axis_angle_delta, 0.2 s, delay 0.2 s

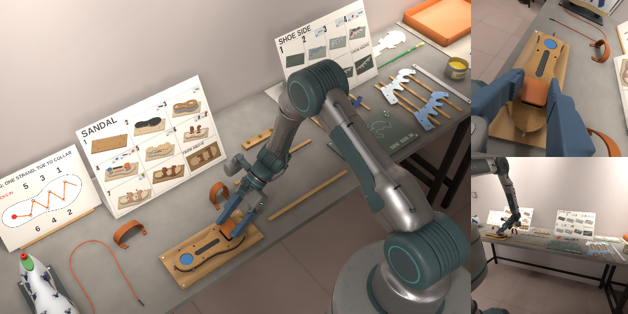R 468 306 58, -24 70 -67, 93 37 5, 44. Base. Camera -394 540 1354, 63 -20 -75, -30 -95 0

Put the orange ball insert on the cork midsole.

position: 0.3 -0.3 -1.1; gripper: 3.5
base: 0.0 0.0 0.0
